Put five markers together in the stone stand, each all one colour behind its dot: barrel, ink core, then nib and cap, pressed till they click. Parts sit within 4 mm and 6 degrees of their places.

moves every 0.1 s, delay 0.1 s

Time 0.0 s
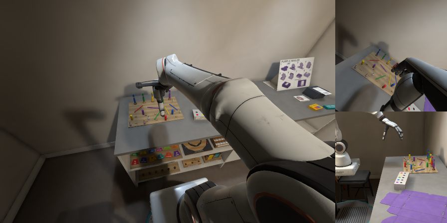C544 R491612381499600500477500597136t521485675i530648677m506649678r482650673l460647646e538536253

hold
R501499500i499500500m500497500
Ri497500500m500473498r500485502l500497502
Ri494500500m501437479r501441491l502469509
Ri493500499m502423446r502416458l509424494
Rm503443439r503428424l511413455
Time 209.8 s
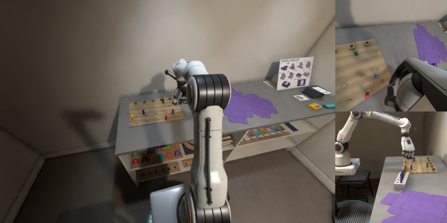C544 R523649420468589466564546561001t524549654i526578657m509564589r486560580l469560572e531551317

R538488502508485506500
R537488502509485505500
R538488502510486503500
R538488502511486501500
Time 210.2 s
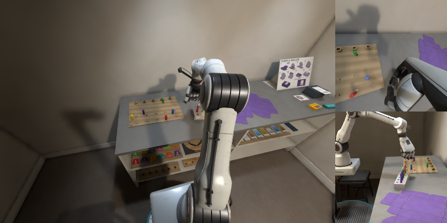C544 R539644422467589468543544579001t524549654i526578657m509564589r486560580l469560572e539548313

R538487501512486500500
R538487500513487499500
R539487500513487497500
R539487500513488495500
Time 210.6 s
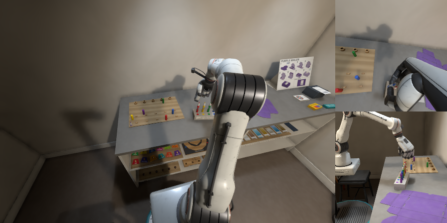C544 R556639423472593477524530592001t524549654i526578657m509564589r486560580l469560572e545546308

R540487501514489494500
R541486501514490493500
R544489500513491492500
R544496501511492491500
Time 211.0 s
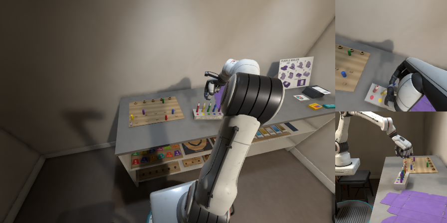C544 R574634425484598493509509599001t524549654i526578657m509564589r486560580l469560572e548544303

R542505501509493491500
R532520501505494492500
R521530500502495494500
R510532500500496497500
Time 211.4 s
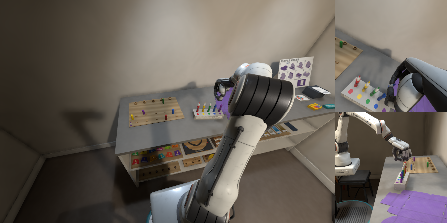C544 R592636427496600504498496600001t524549654i526578657m509564589r486560580l469560572e553545304

R503525500499498499500
R500514499
R499505499
hold
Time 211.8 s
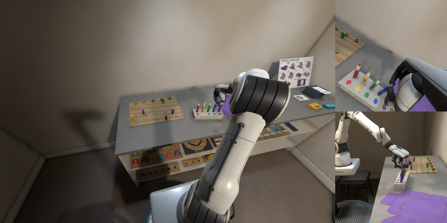C544 R595648427498600503494497600001t524549654i526578657m509564589r486560580l469560572e556548307

hold
hold
hold
R498499499
R497499499
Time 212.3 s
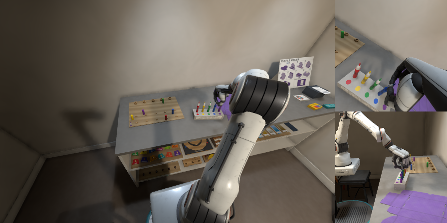C544 R595648427499600503494497600001t524549654i526578657m509564589r486560580l469560572e556548308

hold
hold
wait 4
R500501498500499499500
R501504497501499499500
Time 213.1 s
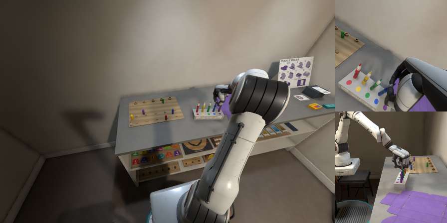C544 R595648427499600503494497600001t524549654i526578657m509564589r486560580l469560572e556548307

R500505498501500499500
R500505498
R499505499
R500505499
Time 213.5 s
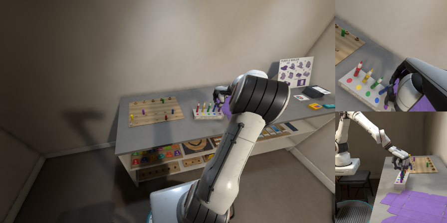C544 R595650426500600504493496600001t524549654i526578657m509564589r486560580l469560572e556548308

hold
hold
hold
R499500499501500500500t501508497i501492496r500501500
R499503498502500500500t501509496i501491495
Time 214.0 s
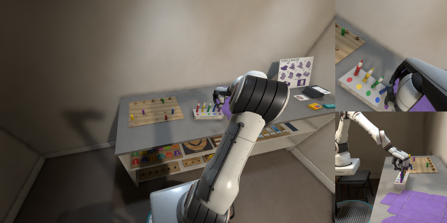C544 R595652426500600504494496600001t524549654i526578657m509564589r486560580l469560572e556548308

R500507498t502510496i502490495
R500510498r500501499
R499513497
R499516497
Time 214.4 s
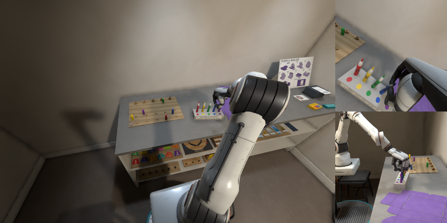C544 R595653427500600506494494600000t524550653i527578656m509564589r486561580l469560572e557548308

R498518497t501510497
R498520497
R498520497
R498518497
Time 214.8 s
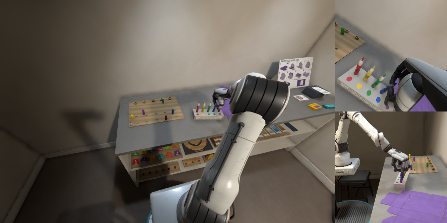C544 R596654427500600507494493600001t524549652i527578655m509564589r486561579l469559572e557549309

R498512498
R498506499
R499499500
R499494500
